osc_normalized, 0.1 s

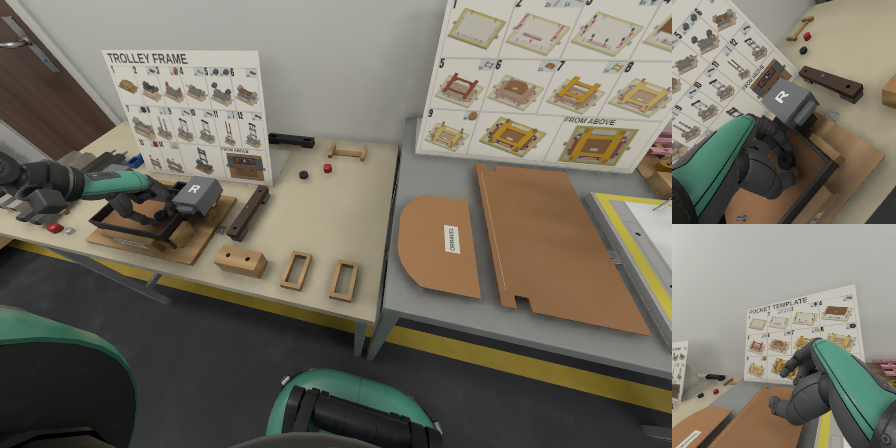R 472 -323 988, 26 84 -48, 90 -2 44, 17, tips 15 24 124, 15 69 126, 7 43 74, -10 40 66, -21 39 60. L 390 498 825, -1 0 -100, -95 32 0, 21, tips 17 -29 124, 24 -65 125, 7 -66 125, -10 -40 63, -21 -39 56. Base. Head 14 40. Camera 184 22 1188, 57 19 -80, 24 -97 -6

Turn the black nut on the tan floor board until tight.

[0.000, 0.000, 0.000, 0.000, 0.000, 0.000, 0.65, 0.000, 0.000, 0.000, 0.000, 0.000, 0.000, 0.000, 0.000, 0.000, 0.000, 0.000, 0.000, 0.000, 0.000, 0.000, 0.000, 0.000, 0.000, -0.004, 0.003, 0.314, 0.50, 0.000, 0.000, 0.000, 0.000, -0.006, 0.000, 0.001, -0.006, 0.000, 0.000, 0.000, 0.000, 0.000, 0.000, 0.000, 0.000, 0.000, 0.000, 0.000, 0.000]
